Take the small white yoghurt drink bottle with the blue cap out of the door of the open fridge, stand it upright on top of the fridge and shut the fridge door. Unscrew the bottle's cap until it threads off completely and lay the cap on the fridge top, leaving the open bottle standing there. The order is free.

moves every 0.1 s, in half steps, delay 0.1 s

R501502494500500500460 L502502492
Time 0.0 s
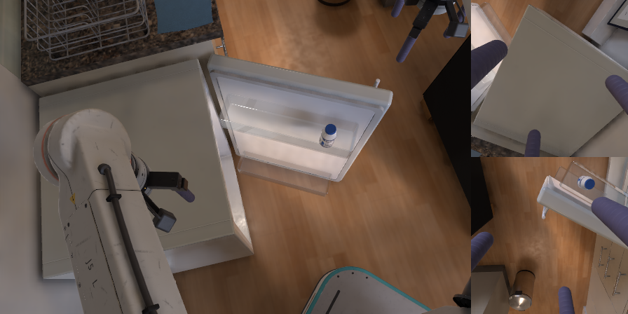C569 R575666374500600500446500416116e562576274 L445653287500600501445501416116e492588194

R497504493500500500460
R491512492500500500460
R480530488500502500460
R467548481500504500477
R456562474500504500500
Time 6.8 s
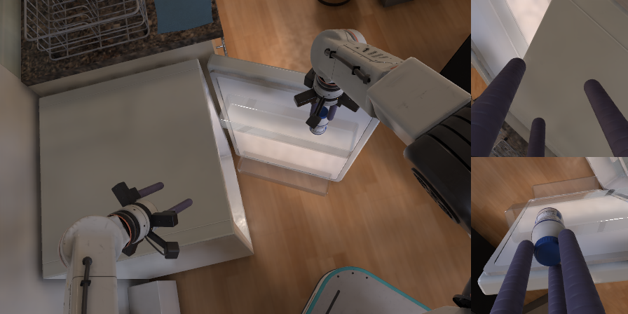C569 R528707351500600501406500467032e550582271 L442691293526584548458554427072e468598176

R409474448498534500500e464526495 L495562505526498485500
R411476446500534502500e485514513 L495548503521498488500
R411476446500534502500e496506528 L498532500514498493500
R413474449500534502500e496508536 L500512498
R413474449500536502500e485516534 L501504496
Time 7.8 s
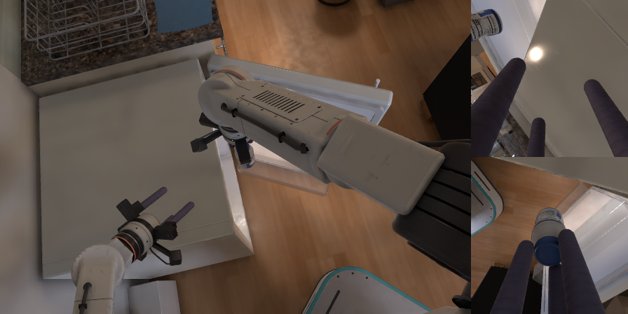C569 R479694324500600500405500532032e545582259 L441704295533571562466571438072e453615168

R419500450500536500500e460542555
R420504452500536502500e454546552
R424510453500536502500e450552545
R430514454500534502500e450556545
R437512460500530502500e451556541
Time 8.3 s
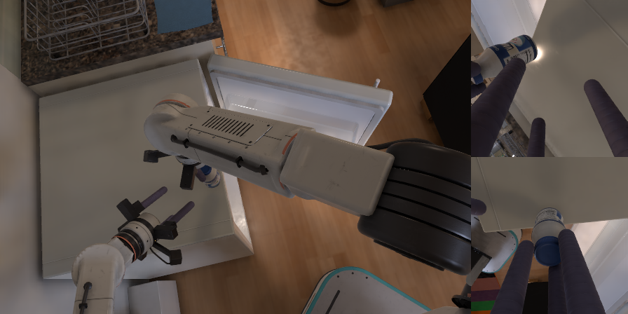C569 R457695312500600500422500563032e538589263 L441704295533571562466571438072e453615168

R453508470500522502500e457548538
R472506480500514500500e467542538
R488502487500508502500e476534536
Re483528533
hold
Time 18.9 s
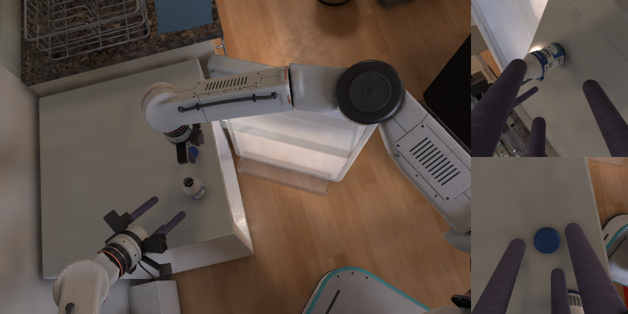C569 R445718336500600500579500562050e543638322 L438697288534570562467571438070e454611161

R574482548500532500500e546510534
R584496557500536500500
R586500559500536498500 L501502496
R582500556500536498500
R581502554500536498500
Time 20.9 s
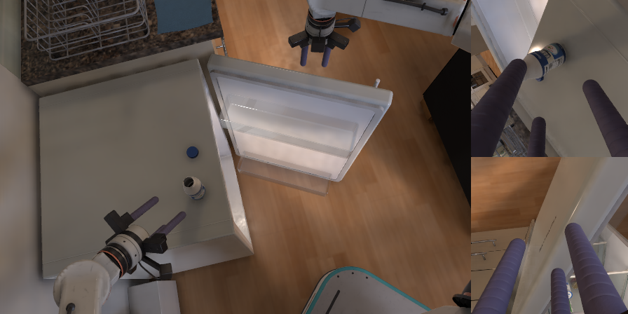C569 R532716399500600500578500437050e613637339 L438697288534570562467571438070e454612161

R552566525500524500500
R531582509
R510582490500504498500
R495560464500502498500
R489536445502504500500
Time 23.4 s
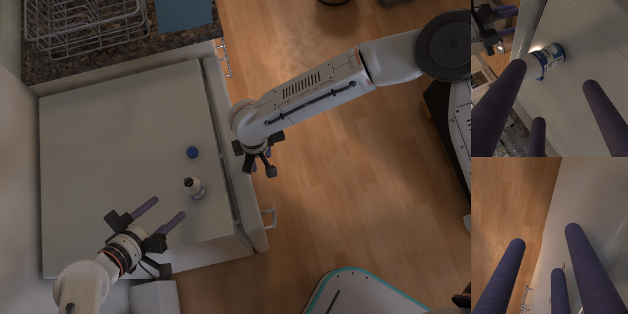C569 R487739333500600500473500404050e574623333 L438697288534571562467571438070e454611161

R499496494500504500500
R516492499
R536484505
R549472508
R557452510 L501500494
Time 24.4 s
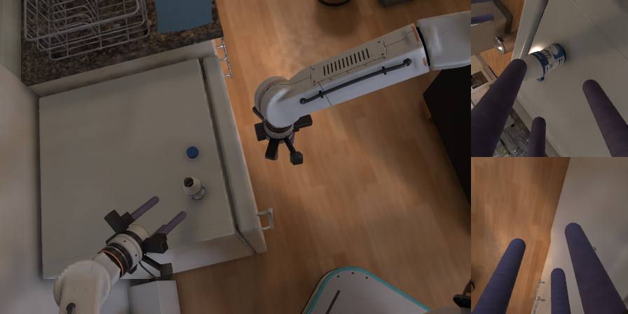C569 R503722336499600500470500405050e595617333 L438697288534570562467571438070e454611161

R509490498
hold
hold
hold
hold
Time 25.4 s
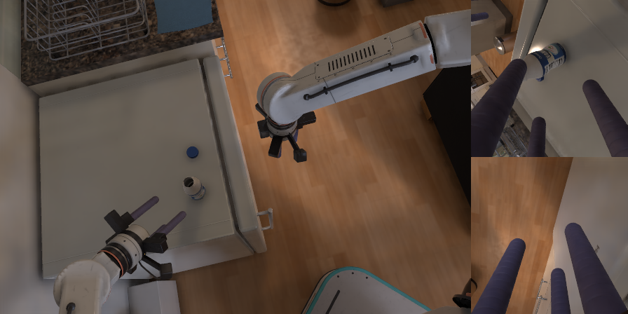C569 R505720337500600500470500405050e597616333 L438697288534571562467571438070e454611161

hold
hold
hold
hold
hold
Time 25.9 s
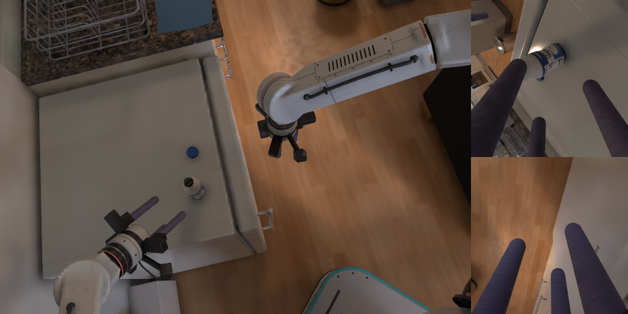C569 R505720337500600500470500405050e597616333 L438697288534571562467571438070e454611161

done
